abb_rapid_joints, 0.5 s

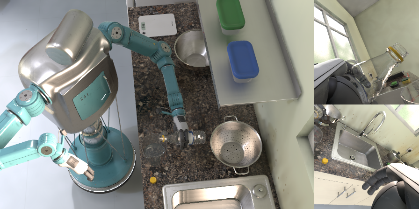R joints 100 88 -83 141 -105 72 -133, 361 -299 1186, 0 0 -100, 98 18 0, 56, tips 15 11 124, 24 82 125, 6 82 125. L joints 36 39 -51 94 43 -2 25, 566 92 1060, 46 -64 -61, -67 21 -72, 23, tips 16 -32 122, 21 -77 124, 4 -63 123. Torso joints 425. Camera 946 -515 2658, -32 38 -86, 77 63 -1
T_ROB_R: MoveAbsJ [100.3,87.7,-83.4,141.4,-105.1,71.8,-133.4], vmax, fine, tool0;
T_ROB_R: g_MoveTo 56.0;
T_ROB_R: Set_thumb [15.1,11.2,124.4];
T_ROB_R: Set_index [23.8,82.3,125.2];
T_ROB_R: Set_middle [6.5,82.1,125.1];
T_ROB_L: MoveAbsJ [35.9,38.8,-50.9,93.5,43.3,-1.9,25.1], vmax, fine, tool0;
T_ROB_L: g_MoveTo 22.5;
T_ROB_L: Set_thumb [16.3,-32.1,122.3];
T_ROB_L: Set_index [20.6,-76.6,124.1];
T_ROB_L: Set_middle [4.2,-62.6,123.1];
Set_torso [425.4];

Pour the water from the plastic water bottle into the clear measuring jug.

T_ROB_R: g_MoveTo 55.5;
T_ROB_R: Set_thumb [15.2,11.6,124.3];
T_ROB_R: Set_index [23.6,82.1,124.9];
T_ROB_R: Set_middle [6.5,82.2,125.0];
T_ROB_L: MoveAbsJ [41.1,40.8,-60.3,89.7,55.9,5.0,39.0], vmax, fine, tool0;
T_ROB_L: g_MoveTo 7.6;
T_ROB_L: Set_thumb [17.4,-49.0,117.6];
T_ROB_L: Set_index [20.6,-70.8,123.9];
T_ROB_L: Set_middle [4.3,-58.9,122.3];
